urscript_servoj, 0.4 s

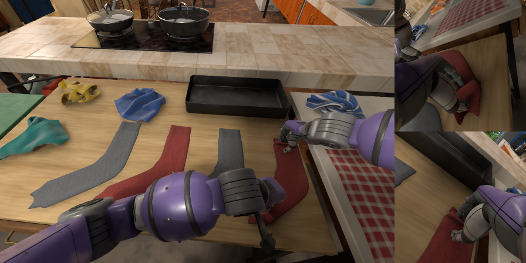R joints 105 64 -109 103 -143 43 -107, 535 -305 816, 1 0 -100, 100 -8 1, 29, tips 15 24 124, 21 68 125, 4 67 125, -12 66 122. L joints 61 7 -74 111 22 -76 23, 322 -174 816, 0 -1 -100, -47 88 0, 31, tips 15 -22 124, 21 -68 126, 4 -67 125, -12 -66 122. Torso joints 425. Base. Head 0 49. Camera 166 0 1304, 66 0 -75, 0 -100 0
servoj([1.8409, 1.1192, -1.9091, 1.7906, -2.4912, 0.7461, -1.8757]) # right
rq_move(179) # right
set_thumb([0.015, 0.024, 0.124]) # right
set_index([0.021, 0.068, 0.125]) # right
set_middle([0.004, 0.067, 0.125]) # right
set_ring([-0.012, 0.066, 0.122]) # right
servoj([1.0563, 0.1211, -1.2979, 1.9377, 0.3924, -1.3241, 0.4069]) # left
rq_move(173) # left
set_thumb([0.015, -0.022, 0.124]) # left
set_index([0.021, -0.068, 0.126]) # left
set_middle([0.004, -0.067, 0.125]) # left
set_ring([-0.012, -0.066, 0.122]) # left
set_torso([0.425])
set_base([0.000, 0.000, 0.0000])
set_head([0.0014, 0.8496])

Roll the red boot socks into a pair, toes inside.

servoj([1.8321, 1.1308, -1.9090, 1.8108, -2.5067, 0.7534, -1.8636]) # right
rq_move(210) # right
set_thumb([0.015, 0.029, 0.124]) # right
set_index([0.021, 0.060, 0.126]) # right
set_middle([0.004, 0.060, 0.125]) # right
set_ring([-0.012, 0.057, 0.122]) # right
servoj([1.0611, 0.1044, -1.2979, 1.9085, 0.3946, -1.3199, 0.4015]) # left
rq_move(214) # left
set_thumb([0.015, -0.030, 0.124]) # left
set_index([0.021, -0.058, 0.126]) # left
set_middle([0.004, -0.059, 0.125]) # left
set_ring([-0.012, -0.058, 0.122]) # left
set_head([0.0024, 0.8491])
